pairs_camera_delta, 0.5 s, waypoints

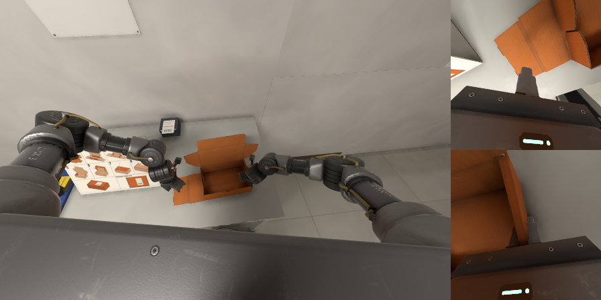R 119 150 855, -7 23 97, 98 -16 11, 9. L -234 181 742, 2 49 87, 85 46 -28, 0. Base. Head 4 56. Camera 1613, 0 -56 -83

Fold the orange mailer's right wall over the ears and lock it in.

R: position x=+0 y=+4 z=+9 rotation rx=+1.0 ry=-0.1 rz=+0.1 grip=-1 | L: position x=-54 y=+21 z=+36 rotation rx=+2.6 ry=-17.3 rz=-28.9 | base forward=+0 left=+0 turn_left=+0.0 | head pan=-0.1 tilt=+0.0
